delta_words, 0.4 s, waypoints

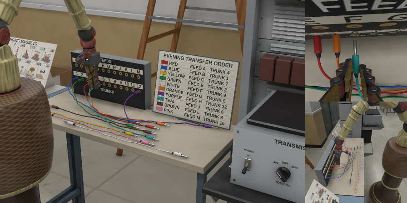R -300 692 2005, 7 99 11, 84 0 -54, 12. Base. Camera 803, 0 36 93, 100 1 0

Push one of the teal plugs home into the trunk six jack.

R right 2 down 2 away 2 tipaway 0 close 12 B500500500
